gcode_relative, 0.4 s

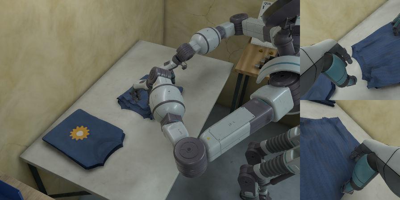R 728 -84 825, 2 1 -100, 94 34 3, 93, tips 22 2 154, 30 115 155, 6 115 154. L 712 220 932, 0 -1 -100, -98 17 -1, 44, tips 22 -26 154, 30 -91 155, 5 -91 154. Base. Camera 153 1284 1989, 33 -68 -66, -90 -43 -1

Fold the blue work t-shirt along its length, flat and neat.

T1 G91 G1 X0.0 Y0.0 Z0.0 A0.0 B0.0 C0.0 S91.9
T2 G91 G1 X-15.4 Y-22.2 Z-19.0 A-0.1 B-0.1 C1.2 S25.2
T2 M100 (thumb) 0.1 -5.8 -0.5
T2 M100 (index) 0.0 7.0 0.0
T2 M100 (middle) 0.0 5.2 0.1
